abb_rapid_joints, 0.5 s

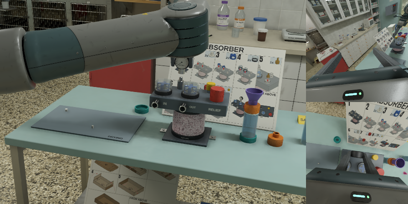R joints 105 56 -95 83 -90 77 18, 741 -439 245, 37 5 -93, 16 -99 0, 49. L joints 57 35 -10 138 -124 89 19, 602 182 443, 83 -51 -20, -55 -82 -17, 128. Torso joints 674. Base. Camera -390 -825 575, 85 37 -37, 41 -91 3
T_ROB_R: MoveAbsJ [104.9,55.8,-95.2,82.9,-89.9,77.0,18.5], vmax, fine, tool0;
T_ROB_R: g_MoveTo 48.6;
T_ROB_L: MoveAbsJ [56.8,35.4,-9.9,138.1,-124.5,88.6,19.5], vmax, fine, tool0;
T_ROB_L: g_MoveTo 128.0;
Set_torso [674.1];
Set_base [0.0,0.0,0.0];

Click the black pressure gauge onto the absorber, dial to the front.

T_ROB_R: MoveAbsJ [105.0,55.9,-95.8,83.1,-89.8,76.5,18.7], vmax, fine, tool0;
T_ROB_R: g_MoveTo 37.5;
T_ROB_L: MoveAbsJ [56.8,35.4,-9.9,138.1,-124.4,88.6,19.5], vmax, fine, tool0;
Set_base [-0.1,0.0,0.0];
